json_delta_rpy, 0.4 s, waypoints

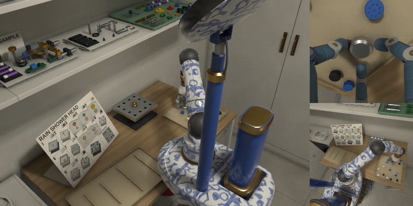R 420 -404 35, 0 0 -100, 99 14 0, 45, tips 0 -31 147, 26 15 147, -26 15 147. Base. Camera -408 829 1118, 53 -61 -59, -76 -65 -2

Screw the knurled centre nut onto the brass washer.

{"arm": {"position": {"x": -0.5, "y": 0.1, "z": -12.2}, "rotation": {"roll": 0.1, "pitch": -0.2, "yaw": 0.0}, "grip": 0.23, "thumb": {"thumb_x": 0.0, "thumb_y": 6.7, "thumb_z": -1.5}, "index": {"index_x": -6.6, "index_y": -3.1, "index_z": -1.4}, "middle": {"middle_x": 6.1, "middle_y": -3.6, "middle_z": -1.4}}}
